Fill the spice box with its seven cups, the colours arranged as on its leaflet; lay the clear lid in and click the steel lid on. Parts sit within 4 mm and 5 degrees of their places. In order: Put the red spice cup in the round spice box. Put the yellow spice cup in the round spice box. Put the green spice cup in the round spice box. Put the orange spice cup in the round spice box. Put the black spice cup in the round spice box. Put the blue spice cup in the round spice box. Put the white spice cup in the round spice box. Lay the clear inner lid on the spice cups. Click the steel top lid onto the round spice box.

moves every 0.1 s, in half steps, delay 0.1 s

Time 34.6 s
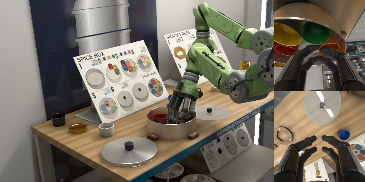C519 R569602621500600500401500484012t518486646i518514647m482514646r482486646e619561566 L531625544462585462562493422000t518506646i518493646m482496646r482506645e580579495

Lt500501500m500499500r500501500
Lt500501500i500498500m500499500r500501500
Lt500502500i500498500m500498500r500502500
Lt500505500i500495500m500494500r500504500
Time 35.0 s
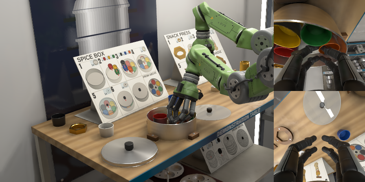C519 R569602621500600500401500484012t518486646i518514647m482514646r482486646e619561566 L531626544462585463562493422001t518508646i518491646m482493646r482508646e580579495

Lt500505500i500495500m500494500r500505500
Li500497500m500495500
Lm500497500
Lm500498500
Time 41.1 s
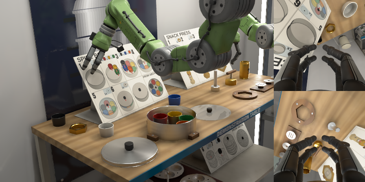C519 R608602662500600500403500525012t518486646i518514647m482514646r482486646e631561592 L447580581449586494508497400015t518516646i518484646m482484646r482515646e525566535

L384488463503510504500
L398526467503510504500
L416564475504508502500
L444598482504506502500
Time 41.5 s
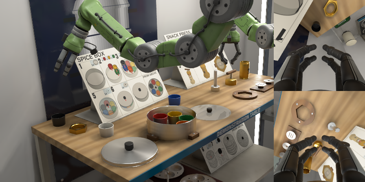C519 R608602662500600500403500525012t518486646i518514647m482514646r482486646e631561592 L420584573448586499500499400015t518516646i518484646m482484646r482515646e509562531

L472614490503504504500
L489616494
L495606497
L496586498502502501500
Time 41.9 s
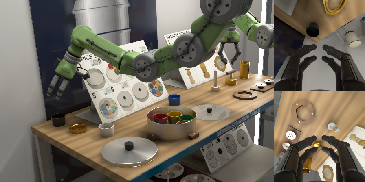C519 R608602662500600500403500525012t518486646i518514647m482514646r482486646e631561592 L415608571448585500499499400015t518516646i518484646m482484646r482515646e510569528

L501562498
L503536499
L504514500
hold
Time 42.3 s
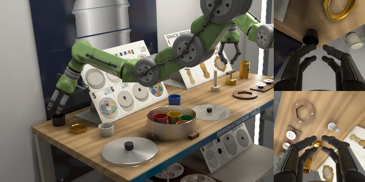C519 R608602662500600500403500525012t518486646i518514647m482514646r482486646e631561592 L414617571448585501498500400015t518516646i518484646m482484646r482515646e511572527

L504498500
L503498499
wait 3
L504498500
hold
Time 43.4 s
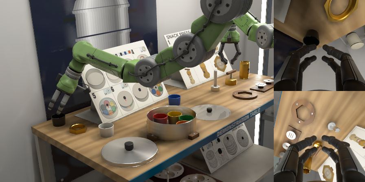C519 R608602662500600500403500525012t518486646i518514647m482514646r482486646e631561592 L415617571447585501498500400015t518516646i518484646m482484646r482515646e511572527

L487516500
L472532501
L477536501
L491532500t500498500i500502500m500502500r500498500
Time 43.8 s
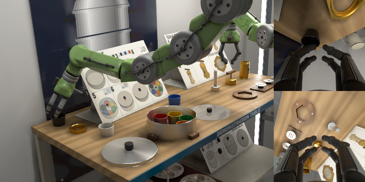C519 R608602662500600500403500525012t518486646i518514647m482514646r482486646e631561592 L411623572448585501498500400015t518516646i518484646m482484646r482515646e508569528

L501524498t500496500i500504500m500505500r500496500
L504512497t500496500
L504504497t500496500i500504500m500505500r500496500
Lt500496500i500504500m500505500r500496500
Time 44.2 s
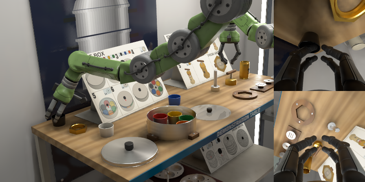C519 R608602662500600500403500525012t518486646i518514647m482514646r482486646e631561592 L410627572448585501498500400008t518512646i518488646m482489647r482512646e508569528

Lt500496500i500504500m500505500r500496500
Lt500496500i500504500m500505500r500496500
Lt500496500i500504500m500504500r500496500
Lt500499500i500501500m500502500r500499500
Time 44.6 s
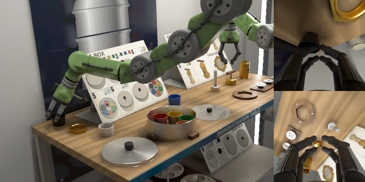C519 R608602662500600500403500525012t518486646i518514647m482514646r482486646e631561592 L410626572447585501498500400001t518508647i518491647m482494647r482508647e508569528

L504498497t500491496i500513494m500513493r500488494
Lt500483490i500525485m500525484r500476485
Lt500478486i500532479m500531478r500469479
L501488498t500479487i500531480r500470480
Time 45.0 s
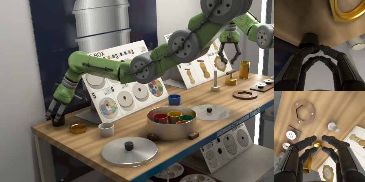C519 R608602662500600500403500525012t518486646i518514647m482514646r482486646e631561592 L410627572447585501498500400000t518506646i518493646m482496645r482506645e508569528

L503476499m500530480r500470481
L504460497
L504446497
L501430498
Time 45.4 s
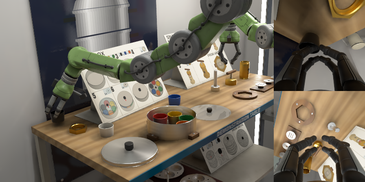C519 R608602662500600500403500525012t518486646i518514647m482514646r482486646e631561592 L410621572447585501498500400000t518505645i518493646m482496645r482506645e508569528

L503424499
L503428499
L501432498
L501446498
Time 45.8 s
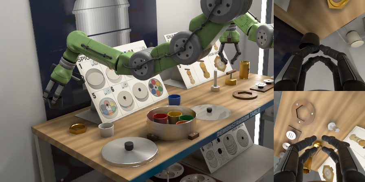C519 R608602662500600500403500525012t518486646i518514647m482514646r482486646e631561592 L410604572447585501498500400000t518505645i518493646m482496645r482506645e507565529

L503460499
L503476499
hold
hold
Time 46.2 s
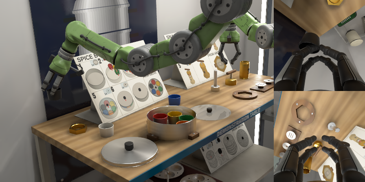C519 R608602662500600500403500525012t518486646i518514647m482514646r482486646e631561592 L410598572447585501498500400000t518505645i518493646m482496645r482506645e506563529

hold
hold
B498497505
B491490518
B481480535
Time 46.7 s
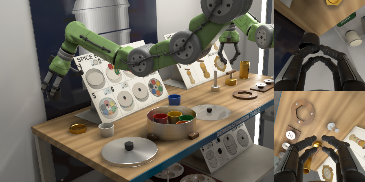C519 R605602662500600500403500523012t518486646i518514647m482514646r482486646e632561591 L410599567448585500500500400000t518505645i518493646m482496645r482506645e508563526

L510490494 B473471550
B469465558
B469465559
B472469553
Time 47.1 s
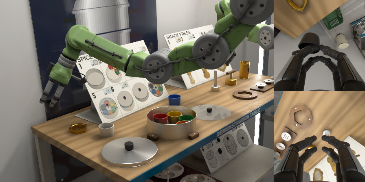C519 R599601653500600500400500506012t518486646i518514647m482514646r482486646e635561589 L422597527448585491517500401000t518505645i518493646m482496645r482506645e523564504

B479477541
B489487523
L489508503500500500500
L492506500
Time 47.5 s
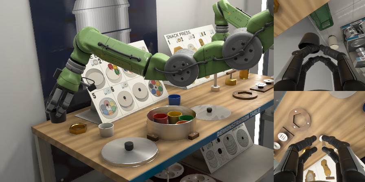C519 R595601650500600500400500498012t518486646i518514647m482514646r482486646e635561589 L429597511449585487524500403000t518505645i518493646m482496645r482506645e531563495

hold
hold
hold
hold
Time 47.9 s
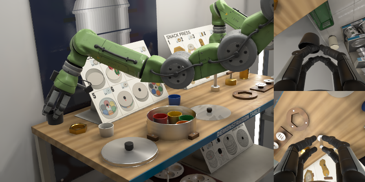C519 R593601650500600500400500498012t518486646i518514647m482514646r482486646e635561588 L427598511449585487524500403000t518505645i518493646m482496645r482506645e531564495

hold
hold
hold
hold
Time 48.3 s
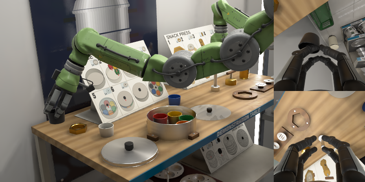C519 R594602650500600500400500499012t518486646i518514647m482514646r482486646e635561588 L427598511449585487524500403000t518505645i518493646m482496645r482506645e531563495

L503482497
L511468500500498500500
L539476511501490499500
L572494525503480497500
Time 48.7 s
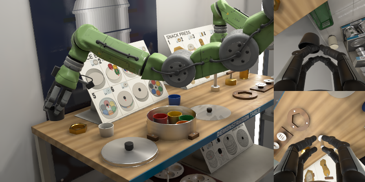C519 R594601650500600500400500499012t518486646i518514647m482514646r482486646e636561588 L430595512450585486527501404000t518505645i518493646m482496645r482506645e532564496

L599506537504470496500
L615512543504464496500
L621514543503462497500
L624514543503462497500
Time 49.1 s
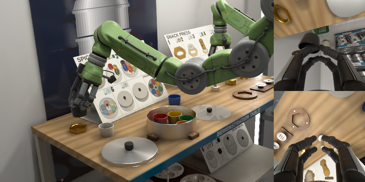C519 R594602650500600500400500499012t518486646i518514647m482514646r482486646e635561588 L450596519455587479546503411000t518505645i518493646m482496645r482506645e541570499

L622514542503462497500
L621516543501462499500
L621516543500462500500
L621516543499462499500
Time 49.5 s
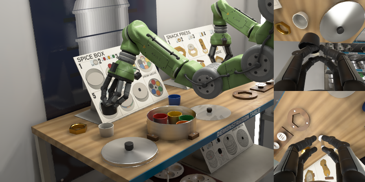C519 R594602650500600500400500499012t518486646i518514647m482514646r482486646e635561588 L480600529462587468571505430000t518505645i518493646m482496645r482506645e558577504

L621516546497460500500
L619516545499462501500
L613514539497464503500
L603512533497468503500
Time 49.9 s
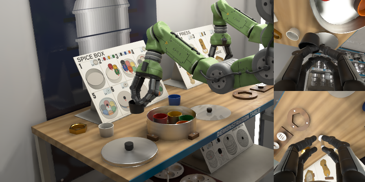C519 R594602650500600500400500499012t518486646i518514647m482514646r482486646e635561588 L505603539471586458587506452000t518505645i518493646m482496645r482506645e570570506

L579514524497476503500
L552516515499484501500
L526512507500490500500
L507506501
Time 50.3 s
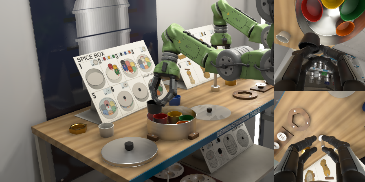C519 R594602650500600500400500499012t518486646i518514647m482514646r482486646e635561588 L517606543474585453593508463000t518505645i518493646m482496645r482506645e574565507

L501502499
hold
hold
hold
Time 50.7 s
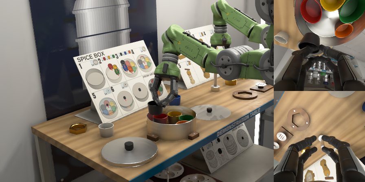C519 R594602650500600500400500499012t518486646i518514647m482514646r482486646e635561588 L518607543475585453593507464000t518505645i518493646m482496645r482506645e574564507

hold
hold
L498500496
hold
hold
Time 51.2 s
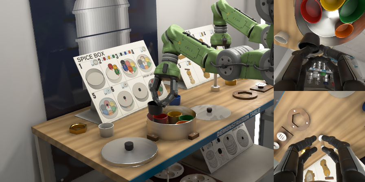C519 R594602650500600500400500499012t518486646i518514647m482514646r482486646e635561588 L517607543475585453593507464000t518505645i518493646m482496645r482506645e574564507

hold
L504524498e500506500
L507548498e503520497
L504556498
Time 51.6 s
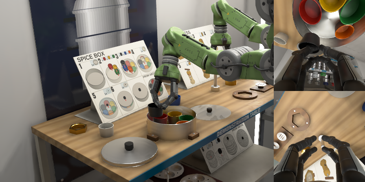C519 R594602650500600500400500499012t518486646i518514647m482514646r482486646e635561588 L518612543475585453593507464000t518505645i518493646m482496645r482506645e574566507

L501552499
L501544499
L501538499
L503528497
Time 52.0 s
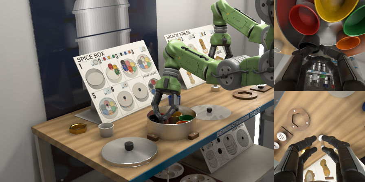C519 R594602650500600500400500499012t518486646i518514647m482514646r482486646e635561588 L518623543475585453593507464000t518505645i518493646m482496645r482506645e575573507

L503520497t500485492i500525486m500524486r500477487
L501510499t500495497i500509496m500509496r500492496
L501506499t500501500i500499500m500499500r500501500
Lt500501500r500501500
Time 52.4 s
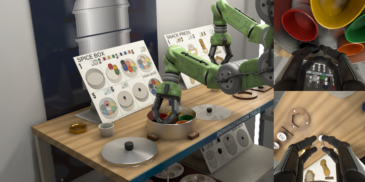C519 R594602650500600500400500499012t518486646i518514647m482514646r482486646e635561588 L518626543475585453593508464000t518507646i518491646m482494646r482508646e575575506

Lt500501500i500498500m500499500r500501500
L500500497t500502500i500498500m500498500r500501500
Lt500505500i500496500m500494500r500504500
Lt500505500i500495500m500494500r500504500
Li500497500m500494500r500504500
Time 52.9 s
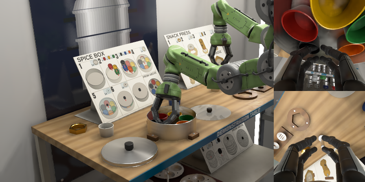C519 R594602650500600500400500499012t518486646i518514647m482514646r482486646e635561588 L518626543475585453593507464009t518512646i518487646m482490646r482511646e575576506

Lt500502501r500503501
hold
R498498496t500499500i500501500m500501500r500499500 L501496499
R488500489503496503500 L501486499
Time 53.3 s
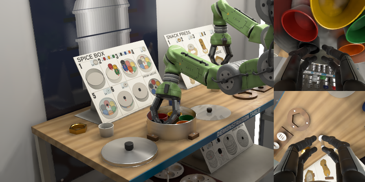C519 R594602650500600500400500499013t518486646i518514647m482514646r482486646e635561588 L518626543475585453593507464012t518514647i518486646m482486646r482514647e575575506

R472500483509488505500 L500470497
R451504468513480509500 L500446497i500500501
R429510456519474512500 L497430494503500500500
R411522446526466513500 L471434481511500494500
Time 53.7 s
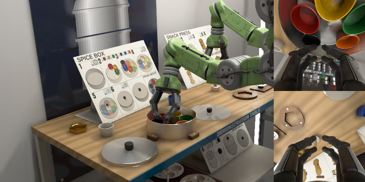C519 R583603644493599509401495485014t518485646i518515647m482515646r482485646e633567582 L518615543475585454593508464012t518514647i518486647m482486646r482514647e575570506

R398532439530462514500 L439448466519500488500
R391536438533462514500 L415464454525500485500
R393538439533462514500e495538441 L402474450529502483500e444488478
R400536443533464511500 L400480449532502483500
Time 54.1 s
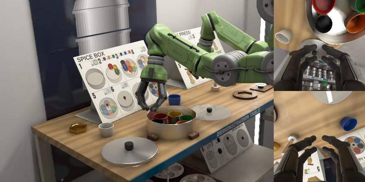C519 R563610634481595526409493459014t518485646i518515647m482515646r482485646e631576573 L504608536483593468593505464012t518514647i518486647m482486646r482514647e569567503

R410532447532470510500 L403478449532502483500
R430526458526476507500 L410478450529502486500
R452518469519482506500 L419480455528502488500
R474508484512490505500 L436484466522500491500
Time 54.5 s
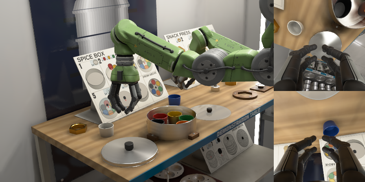C519 R545616624469587539420499440014t518485646i518515647m482515646r482485646e629581563 L483604526495599490593501464012t518514647i518486647m482486646r482514647e554564498

R491502495506496503500 L455486475517500494500
L478492488
L494496497503500500500
hold
